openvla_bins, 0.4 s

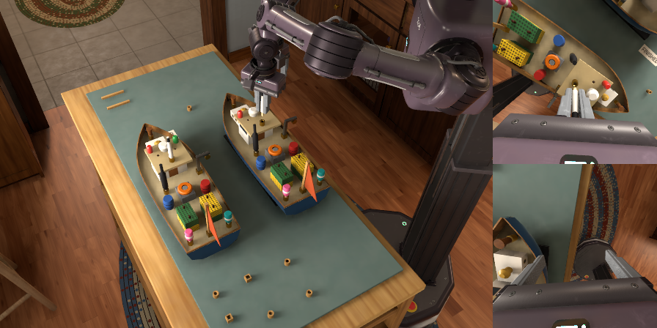R 77 -263 1573, 1 67 74, 72 -53 46, 110. L 45 -157 1369, 1 66 75, -86 -38 35, 11. Base. Camera 1135, -1 -66 -75

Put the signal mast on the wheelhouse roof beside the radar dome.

128 128 128 128 128 128 255 128 130 129 128 128 128 16 128 128 128
